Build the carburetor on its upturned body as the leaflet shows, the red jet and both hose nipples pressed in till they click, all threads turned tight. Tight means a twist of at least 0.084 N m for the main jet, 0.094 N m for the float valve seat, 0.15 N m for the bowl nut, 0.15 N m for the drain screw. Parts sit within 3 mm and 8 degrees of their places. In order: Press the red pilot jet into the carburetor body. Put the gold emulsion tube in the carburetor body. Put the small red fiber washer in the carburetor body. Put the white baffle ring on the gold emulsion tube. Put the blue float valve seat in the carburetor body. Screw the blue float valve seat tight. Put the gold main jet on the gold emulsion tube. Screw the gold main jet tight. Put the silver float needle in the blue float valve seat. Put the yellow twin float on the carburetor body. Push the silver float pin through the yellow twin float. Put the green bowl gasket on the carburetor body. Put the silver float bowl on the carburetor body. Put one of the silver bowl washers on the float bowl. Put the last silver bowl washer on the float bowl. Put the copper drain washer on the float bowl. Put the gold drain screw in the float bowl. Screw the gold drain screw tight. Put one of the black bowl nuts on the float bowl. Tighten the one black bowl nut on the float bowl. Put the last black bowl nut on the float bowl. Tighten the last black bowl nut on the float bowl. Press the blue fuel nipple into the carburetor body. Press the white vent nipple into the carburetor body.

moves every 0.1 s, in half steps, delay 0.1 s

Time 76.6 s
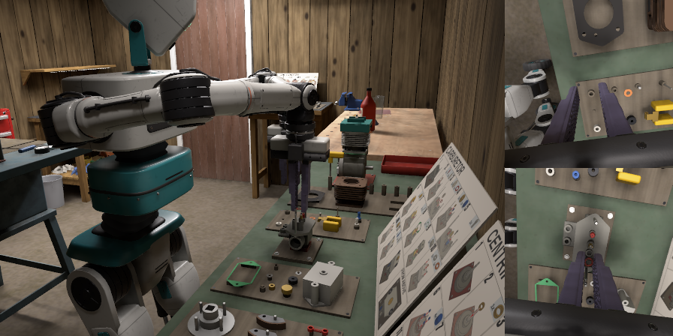C516 R530597482500600500593500464013e476523429 L530600548500600500593500464030e515531622

R499508499
hold
R500500500
R500502500
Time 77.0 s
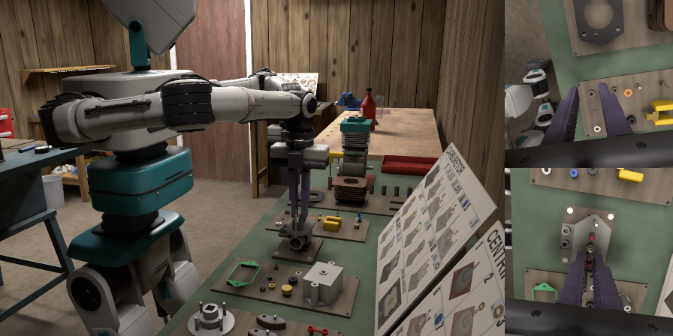C516 R530599481500600500593500464013e476524429 L530600548500600500593500464030e515531622

R500514500
R500526500
R500526500
R501518499
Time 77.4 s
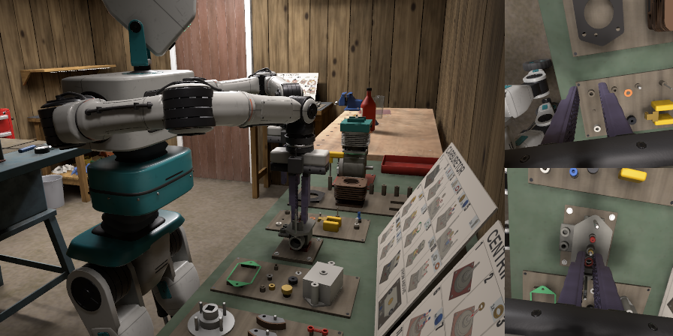C516 R530603481500600500593500464013e477526429 L530600548500600500593500464030e515531622

R500510500
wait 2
R500504500
R500502500500500500510
R500500500500500500506
hold
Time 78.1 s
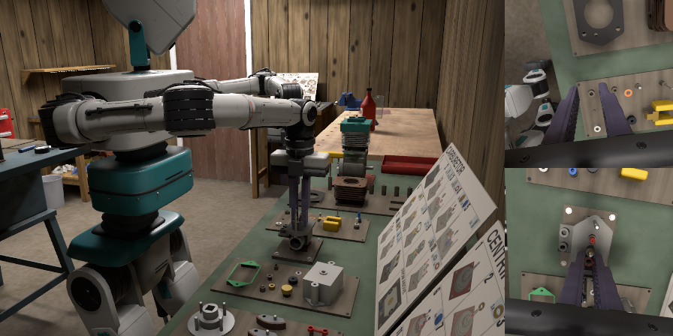C516 R530604481500600500593500464013e477526429 L530600548500600500593500464030e515531622

hold
hold
hold
R500478500
